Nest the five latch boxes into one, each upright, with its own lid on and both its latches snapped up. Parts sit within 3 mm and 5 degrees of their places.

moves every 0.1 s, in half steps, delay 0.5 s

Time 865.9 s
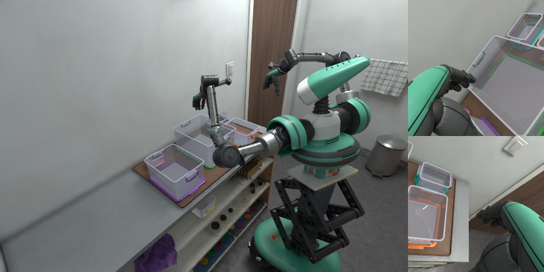C533 R588619541500600500461500592096t515488623i521606624m504606625r487607622l472604602e677588548 L496626501500600500539500408096t515512623i521394624m504394625r487393622l472396602e516643427

hold
E490502
E466507
E432514
E401521
E381526
E378527
E392523
E423516
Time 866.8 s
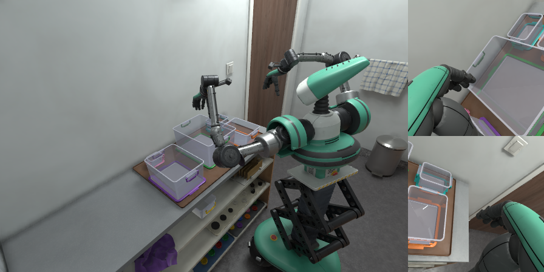C533 R588619541500600500461500592096t515488623i521606624m504606625r487607622l472604602e677588548 L496626501499600500539500408096t515512623i521394624m504394625r487393622l472396602e516643427

hold
hold
hold
hold
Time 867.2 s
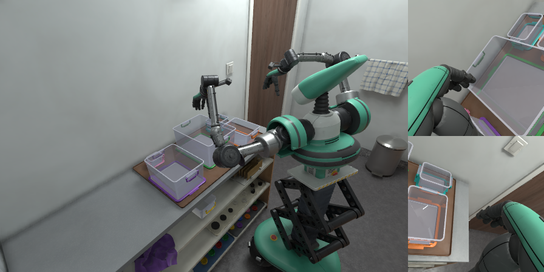C533 R588619541500600500461500592096t515488623i521606624m504606625r487607622l472604602e677588548 L496626501500600500540500408096t515512623i521394624m504394625r487393622l472396602e516643427

hold
hold
hold
B500500504
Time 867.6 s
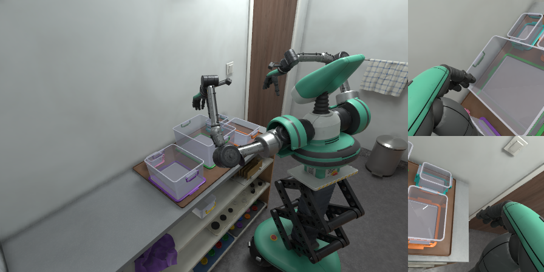C533 R588619541500600500461500592096t515488623i521606624m504606625r487607622l472604602e677588548 L496626501500600500540500408096t515512623i521394624m504394625r487393622l472396602e516643427

B500501516
B501502532
B501503548
B501504559
B501504567
B502504570
B501504568
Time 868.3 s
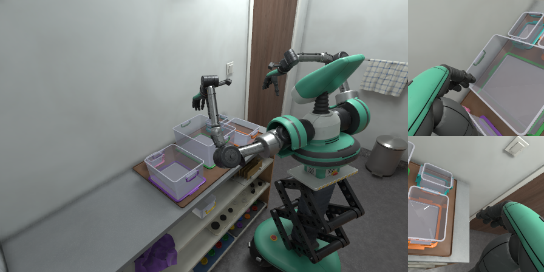C533 R586619540500600500458500591096t515488623i521606624m504606625r487607622l472604602e673588550 L495626497499600499542500409096t515512623i521394624m504394625r487393622l472396602e517643422

B501504560
B501503549
B501502535
B500501518
